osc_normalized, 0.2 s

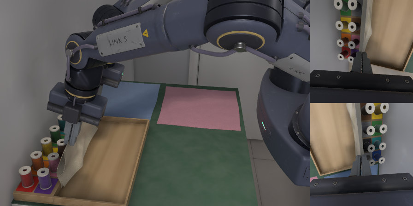R 629 60 122, 28 0 -96, 96 0 28, 2. L 629 230 122, 28 0 -96, -96 1 -28, 2. Base. Camera 365 810 570, 11 -86 -50, -99 -13 1

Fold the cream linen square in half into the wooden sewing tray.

[-0.046, 0.000, -0.034, 0.004, -0.029, -0.001, 0.98, -0.043, 0.003, -0.038, 0.003, -0.029, 0.000, 1.00, 0.000, 0.000, 0.000]
